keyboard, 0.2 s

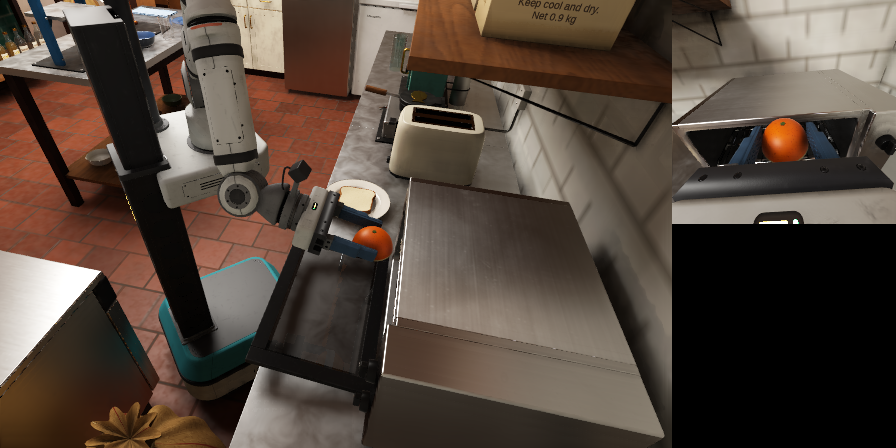R 83 439 456, 95 23 -20, -20 0 -98, 62. Camera 1525, 4 67 74, 100 -5 0

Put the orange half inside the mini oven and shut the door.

> d14 f40 w9 x6
